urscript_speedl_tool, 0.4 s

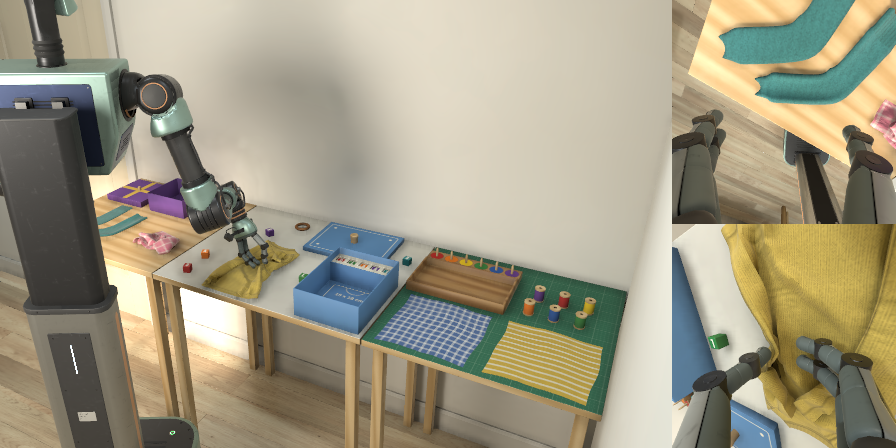R -246 981 1726, 40 88 -24, -77 47 44, 27, tips 0 -23 145, 12 21 147, -12 21 146. L -927 873 1963, 0 100 0, 100 0 3, 126, tips 0 75 145, 12 -74 147, -12 -74 147. Base. Camera 1819, 0 44 90, 100 0 0

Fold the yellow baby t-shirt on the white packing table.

speedl(in_tool([0.024, -0.027, -0.057, -0.23, -0.03, -0.12]), a=5) # right
rq_move(192) # right
set_thumb([0.000, 0.000, 0.000]) # right
set_index([0.000, 0.000, 0.000]) # right
set_middle([0.000, 0.000, 0.000]) # right
speedl(in_tool([0.000, 0.000, 0.000, 0.00, 0.00, 0.00]), a=5) # left
rq_move(0) # left
set_thumb([0.000, 0.000, 0.000]) # left
set_index([0.000, 0.000, 0.000]) # left
set_middle([0.000, 0.000, 0.000]) # left
set_base([0.000, 0.000, 0.000])
